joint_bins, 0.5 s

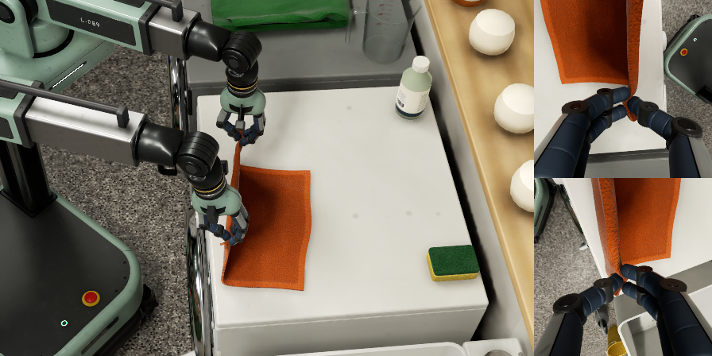R joints -22 93 178 3 -79 -11, 653 86 986, 20 13 -97, 82 52 24, 0, tips 0 -8 146, 12 5 148, -12 5 147. L joints 14 94 55 -1 -92 18, 519 290 985, 4 2 -100, -84 -54 -5, 0, tips 0 13 144, 12 0 145, -12 -2 145. Torso joints 686. Camera 1236 -638 2414, -34 49 -80, 78 62 5

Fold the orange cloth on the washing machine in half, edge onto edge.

126 105 177 133 168 120 0 128 128 128 128 128 128 128 128 128 136 103 192 130 147 126 0 128 128 128 128 128 128 128 128 128 128
